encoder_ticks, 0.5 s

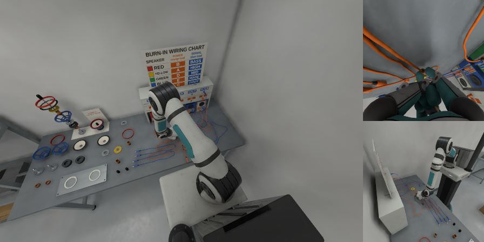R joints -20 57 111 102 -40 -18, 533 1 22, 23 -59 -77, 29 -72 63, 24, tips 0 36 64, -15 13 82, 8 7 141, -13 4 140, 14 2 78. Torso joints 780. Base. Camera 14 164 918, 57 -20 -80, -33 -94 0
1824,2698,3313,3210,1590,1840,24,0,36,64,-15,13,82,8,7,141,-13,4,140,14,2,78,780,0,0,2048

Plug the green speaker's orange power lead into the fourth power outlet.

1910,2532,3508,2804,1633,1998,9,0,33,91,6,-2,24,-7,3,133,1,1,134,-5,5,20,780,0,0,2048
